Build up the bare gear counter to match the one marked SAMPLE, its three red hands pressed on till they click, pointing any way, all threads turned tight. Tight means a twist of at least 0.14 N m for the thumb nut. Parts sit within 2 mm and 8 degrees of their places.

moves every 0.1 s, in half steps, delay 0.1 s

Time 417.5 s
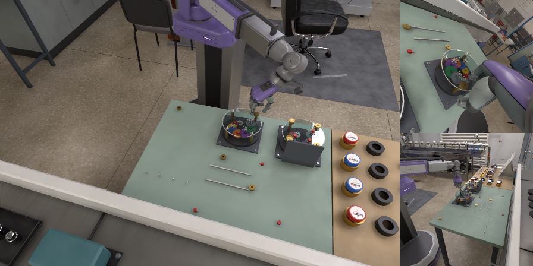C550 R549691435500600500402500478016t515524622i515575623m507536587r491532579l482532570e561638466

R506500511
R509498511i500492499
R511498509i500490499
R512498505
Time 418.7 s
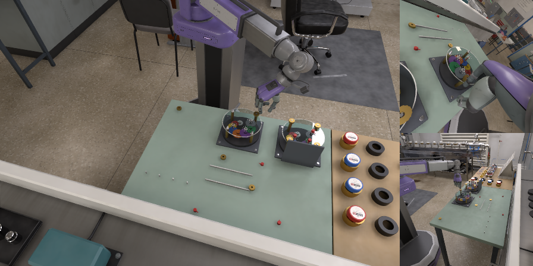C550 R554692436500600500402500478011t515524622i516564622m507536587r491532579l482532570e566639466

R498498490
R495498488i499506500
R492498488i499508500
R491498489i499509501
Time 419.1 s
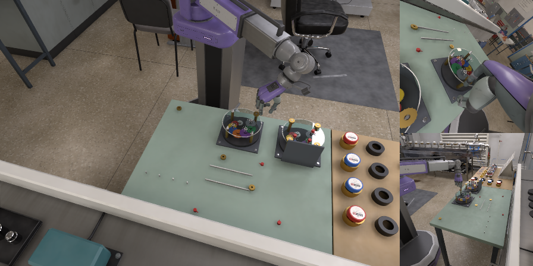C550 R555691434500600500402500478011t515524622i516565622m507536587r491532579l482532570e566638464

R487498491i499511501
R485498492i499512501
R483498495i499514501
R480498498i498516501
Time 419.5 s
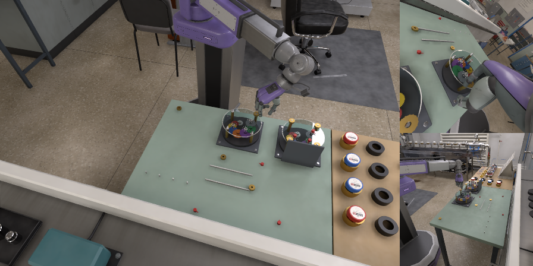C550 R554691432500600500402500478011t515524622i516564622m507536587r491532579l482532570e565638462

R480498504i498516501
R481500510i497517500
R485500511i497511500
R489500509i499500500
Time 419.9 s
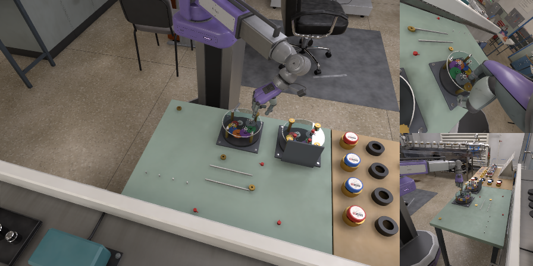C550 R550692432500600500402500478019t515524622i515580623m507536587r491532579l482532570e563638463

R492498509i501492500
R492498512i501490500
R494498513i501492500
R498498514i500495500
